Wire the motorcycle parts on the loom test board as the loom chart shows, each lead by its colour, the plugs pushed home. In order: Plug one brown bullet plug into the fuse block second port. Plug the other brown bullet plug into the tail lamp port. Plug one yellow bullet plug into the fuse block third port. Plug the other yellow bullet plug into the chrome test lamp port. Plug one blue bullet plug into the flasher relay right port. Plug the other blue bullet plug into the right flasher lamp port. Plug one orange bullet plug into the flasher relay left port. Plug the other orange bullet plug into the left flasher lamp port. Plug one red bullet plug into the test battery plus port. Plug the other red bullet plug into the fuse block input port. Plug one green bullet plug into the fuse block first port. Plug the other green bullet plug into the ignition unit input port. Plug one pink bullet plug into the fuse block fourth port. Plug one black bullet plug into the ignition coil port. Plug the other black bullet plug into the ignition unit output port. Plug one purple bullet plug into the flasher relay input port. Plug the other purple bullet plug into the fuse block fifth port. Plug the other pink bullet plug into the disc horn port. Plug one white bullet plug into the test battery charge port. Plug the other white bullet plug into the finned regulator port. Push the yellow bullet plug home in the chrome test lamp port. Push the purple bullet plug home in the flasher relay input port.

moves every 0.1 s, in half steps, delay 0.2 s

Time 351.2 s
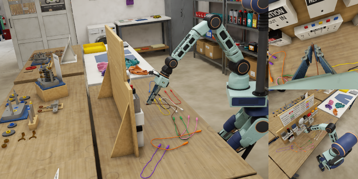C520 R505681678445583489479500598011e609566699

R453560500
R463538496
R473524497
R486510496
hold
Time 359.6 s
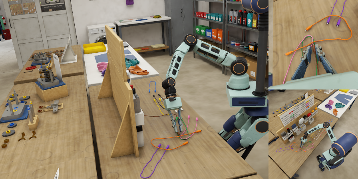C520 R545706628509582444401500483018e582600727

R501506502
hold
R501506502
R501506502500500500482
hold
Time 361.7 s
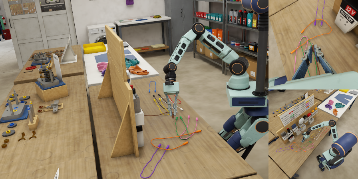C520 R537682647492582443401499514011e601579739

R458472597500532500500
R458472597500532500500
R458472597500532500500
R458472597502532499500
R457472600502534499500
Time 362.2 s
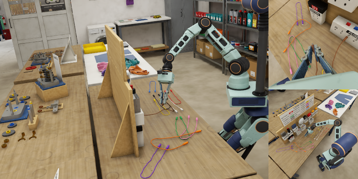C520 R526673674475582448410499543011e613573746

R459472599500534500500
R457474600500532500500
R456474598500532500500
R456472598500534500500
R457470596501534502500
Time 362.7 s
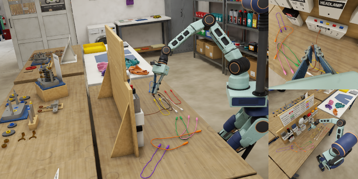C520 R514665701461582458427500569011e620570747

R455472596503532501500
R455472596502532499500
R454474597500534500500
R449478596501534502500
R443486590503532501500
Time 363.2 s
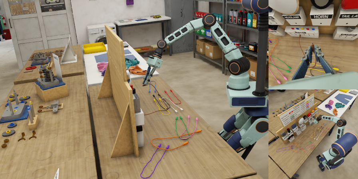C520 R502657728450582473452500588011e619570746

R438494583503532501500
R436512561501526502500
R440526534501516502500
R453528510503508501500
R471522497
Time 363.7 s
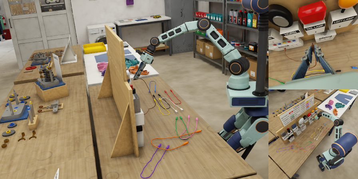C520 R486657749444582487477500597011e607578745

R488512496
hold
hold
hold
R481502500
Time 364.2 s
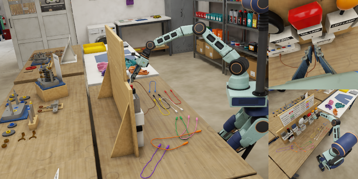C520 R480660749444582489480499598011e603580744

R465502502499500498500
R466506501
R477502500
R482498498
R482498498
